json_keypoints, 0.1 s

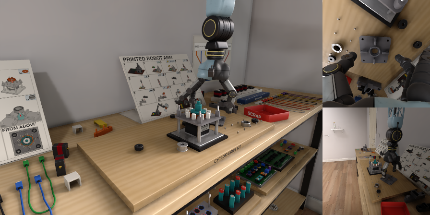R 576 165 81, 2 2 -100, 84 55 3, 110, tips 0 -68 176, 30 123 158, 0 65 178, -30 124 157. Camera 73 726 293, 80 -53 -29, -55 -83 -1
{"arm": {"points": [573.6, 162.4, 200.6, 521.8, 129.1, 78.8, 630.7, 200.0, 82.5], "thumb": [0.0, -67.9, 175.9], "index": [30.3, 123.3, 158.3], "middle": [0.0, 65.5, 178.1], "ring": [-30.3, 124.4, 157.0]}}

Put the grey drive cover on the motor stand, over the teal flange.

{"arm": {"points": [573.9, 159.7, 187.3, 522.1, 126.3, 65.5, 631.0, 197.4, 69.2], "thumb": [0.0, -67.3, 175.5], "index": [30.3, 124.9, 156.7], "middle": [0.0, 64.8, 177.8], "ring": [-30.3, 124.5, 156.9]}}
